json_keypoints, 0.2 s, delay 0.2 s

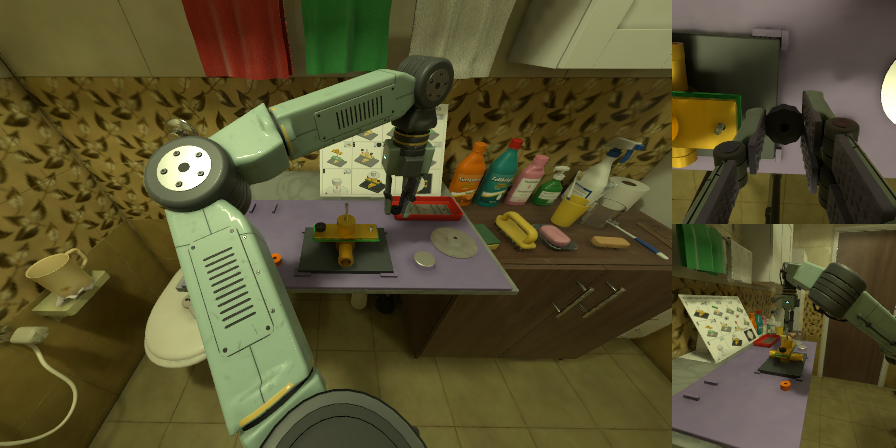R 672 -102 135, 1 -1 -100, 12 -99 1, 24. Base. Camera 241 6 439, 76 6 -65, 7 -100 0
{"arm": {"points": [671.1, -101.2, 254.7, 669.4, -80.0, 134.5, 674.5, -124.1, 134.9]}, "base": [0.0, 0.0, 0.000]}

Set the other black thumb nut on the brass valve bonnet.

{"arm": {"points": [645.2, -52.8, 257.9, 634.9, -43.1, 137.9, 656.8, -63.2, 138.0]}, "base": [0.0, 0.1, 0.000]}
